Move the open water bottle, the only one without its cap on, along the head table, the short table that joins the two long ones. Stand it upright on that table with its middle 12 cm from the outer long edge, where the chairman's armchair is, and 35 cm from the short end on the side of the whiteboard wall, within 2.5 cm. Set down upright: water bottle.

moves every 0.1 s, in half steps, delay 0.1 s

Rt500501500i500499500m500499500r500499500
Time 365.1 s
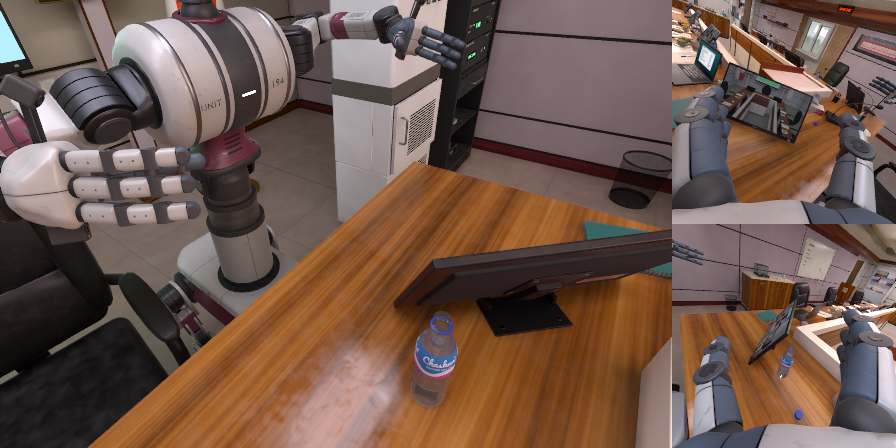C537 R460543327596507528529468410126t500425645i523574647m500574647r477574647e335567340 L550547467528507404408474471126t500576645i523426647m500426647r477426647e478551578

R502504500t500509500i500491500m500491500r500491500
R506512499500500502500t500512500i500488500m500488500r500488500
R516524498501502504500t500511499i500489499m500489499r500489499
R526536496503504505500t500508499i500497499m500497499r500497499
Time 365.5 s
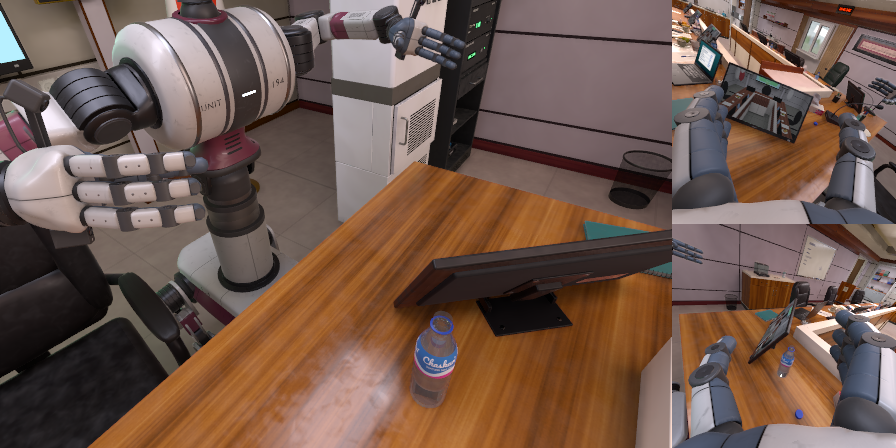C537 R462546327596508527529469409108t500436645i523562647m500562647r477562647e335566339 L550547467528507404408474471126t500576645i523426647m500426647r477426647e478551578

R536552496504506509500t500503500i500496500m500496500r500496500
R544568494505508515500t500504502i500495501m500495501r500495501
R550578495506510519500t500498500i500498500m500498500r500498500
R556582493507514521500t500501500i500499500m500499500r500499500
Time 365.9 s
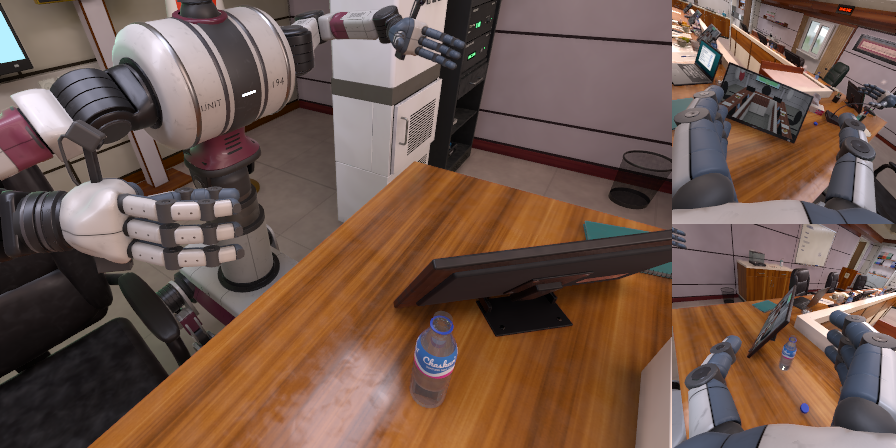C537 R471560326596516523526476407101t500439646i523557647m500557647r477557647e339559335 L550547467528507404408474471126t500576645i523426647m500426647r477426647e478551578

R558584493510514524500t500514501i500493501m500493501r500493501
R560584494510514526500t500502499i500501500m500501500r500501500
R562584494510516526500t500508500i500497500m500497500r500497500
R563582496510516526500t500495498i500503499m500503499r500503499
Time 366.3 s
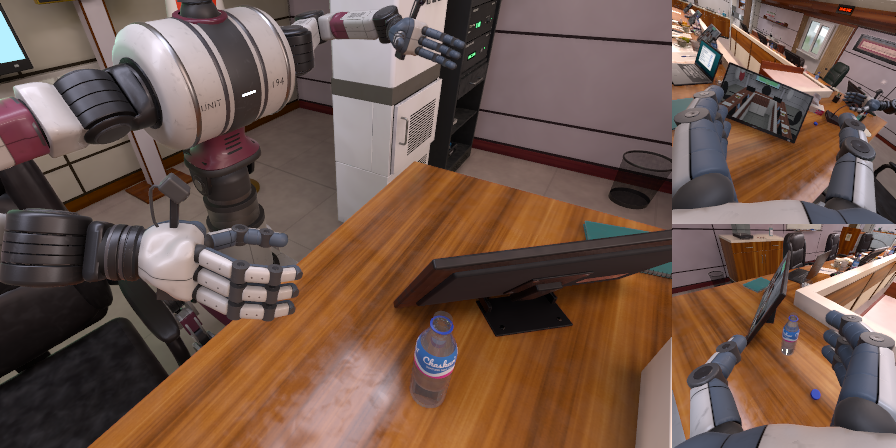C537 R483578324593532515520487403093t500445646i523555647m500555647r477555647e351546325 L550547467528507404408474471126t500576645i523426647m500426647r477426647e478551578

R563582496508516525500
R564582494508514525500t500495499
R566578493507514523500i500502500m500502500r500502500
R567576495507512521500
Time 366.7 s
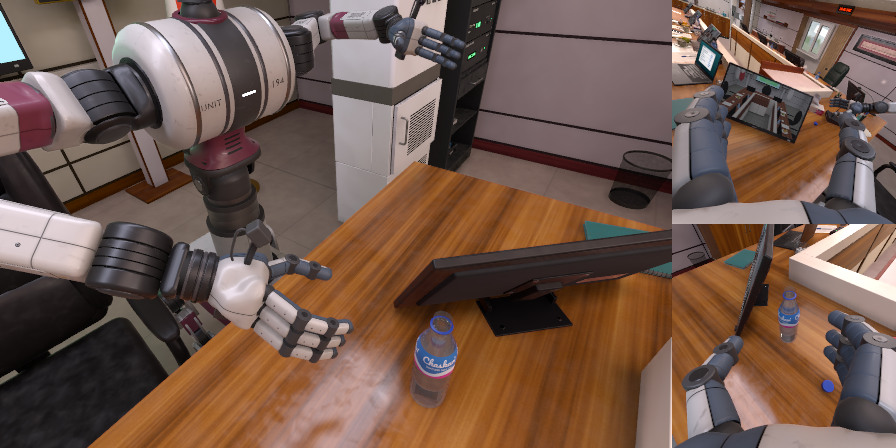C537 R497596324587548508512496401099t500441645i523557647m500557647r477557647e377529318 L550547467528507404408474471126t500576645i523426647m500426647r477426647e478551578

R563570498505510515500
R556560502504506509500
R548548501501504506500
R539538499
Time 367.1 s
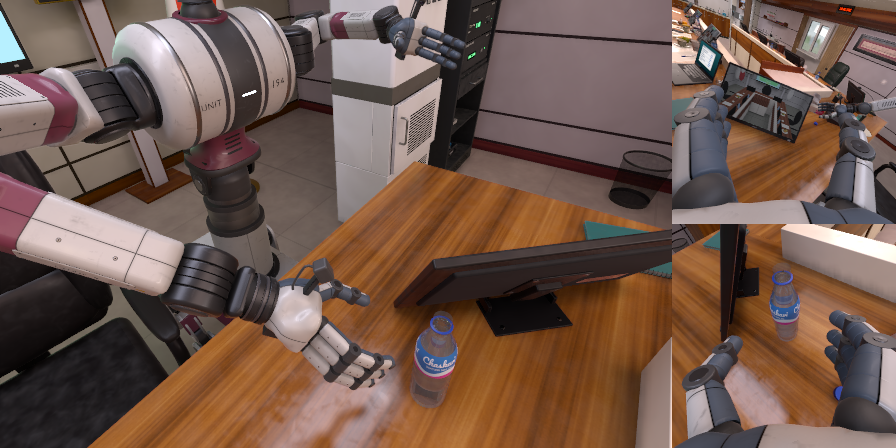C537 R509610323584555506507500400100t500441645i523558647m500558647r477558647e399527317 L550547467528507404408474471126t500576645i523426647m500426647r477426647e478551578

R529526502
R516516500
R508508500
hold
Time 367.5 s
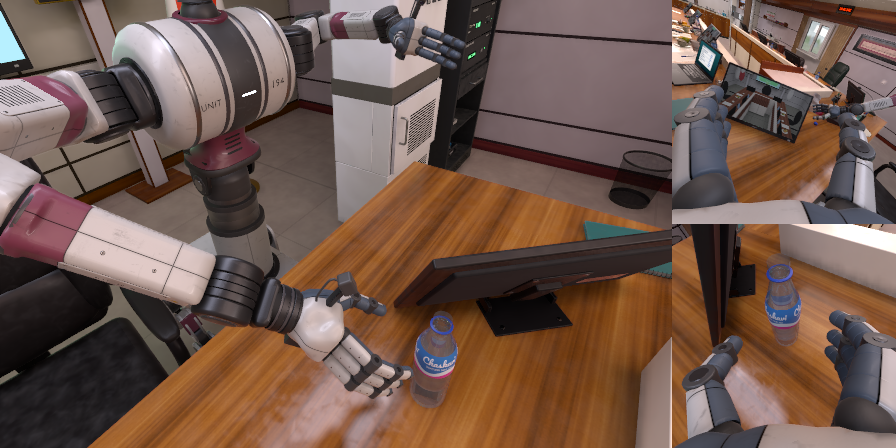C537 R514614324583555506507500400100t500441645i523558647m500558647r477558647e405530316 L550547467528507404408474471126t500576645i523426647m500426647r477426647e478551578

hold
R500500500t500502500i500499500m500499500r500499500
R506504501t500511500i500491500m500491500r500491500
R513508501t500513500i500488500m500488500r500488500
R523518501t500510500i500489500m500489500r500489500
